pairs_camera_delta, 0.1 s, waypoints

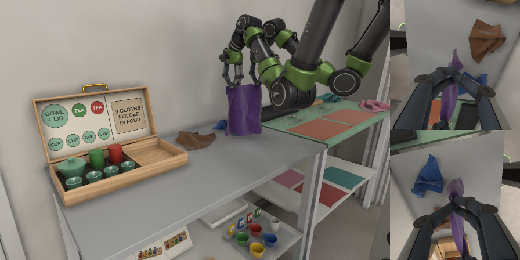R 287 -221 1134, 2 95 32, 55 26 -80, 0, tips 0 -6 145, 12 8 146, -12 6 147. L 155 -190 1038, 1 94 33, -68 -23 69, 0, tips 0 4 145, 12 -6 146, -12 -7 147. Base. Camera 1290, -1 -95 -32

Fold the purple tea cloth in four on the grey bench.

R: position x=+0 y=+1 z=+0 thumb thumb_x=+0 thumb_y=+23 thumb_z=-14 index index_x=+0 index_y=-16 index_z=-8 middle middle_x=+0 middle_y=-19 middle_z=-10 | L: position x=+0 y=+0 z=+0 rotation rx=-0.1 ry=+0.0 rz=+0.0 grip=+1 thumb thumb_x=+0 thumb_y=-23 thumb_z=-14 index index_x=+0 index_y=+18 index_z=-9 middle middle_x=+0 middle_y=+18 middle_z=-9 | base forward=+0 left=+0 turn_left=+0.0
